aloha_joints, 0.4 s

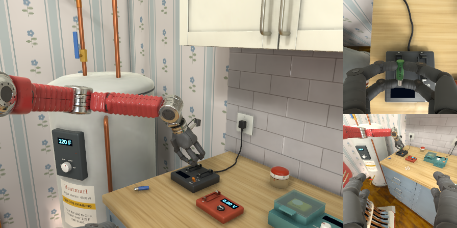R joints 37 38 -8 127 105 -83 69, 392 -108 333, 6 91 -40, 100 -8 -3, 126, tips 18 -74 147, 18 74 147, -18 74 147, -18 -74 147. L joints 4 76 -5 92 56 -72 143, 457 671 68, 29 31 -91, 73 -68 0, 8, tips 18 12 130, 18 -12 130, -18 -12 130, -18 12 130. Torso joints 502. Camera 569 -313 519, -19 95 -27, 98 19 -1
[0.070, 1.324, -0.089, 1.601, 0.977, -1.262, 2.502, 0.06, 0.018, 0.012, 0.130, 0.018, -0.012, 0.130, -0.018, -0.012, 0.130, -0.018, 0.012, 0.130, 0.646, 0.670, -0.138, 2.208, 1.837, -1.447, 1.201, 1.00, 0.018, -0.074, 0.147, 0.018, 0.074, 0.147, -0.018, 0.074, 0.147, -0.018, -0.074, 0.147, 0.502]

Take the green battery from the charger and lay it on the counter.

[-0.214, 1.410, 0.088, 1.763, 1.136, -1.256, 2.483, 0.00, 0.018, -0.005, 0.118, 0.018, 0.013, 0.111, -0.018, 0.012, 0.112, -0.018, -0.013, 0.112, 0.646, 0.670, -0.138, 2.209, 1.837, -1.447, 1.202, 1.00, 0.018, -0.074, 0.147, 0.018, 0.074, 0.147, -0.018, 0.074, 0.147, -0.018, -0.074, 0.147, 0.502]
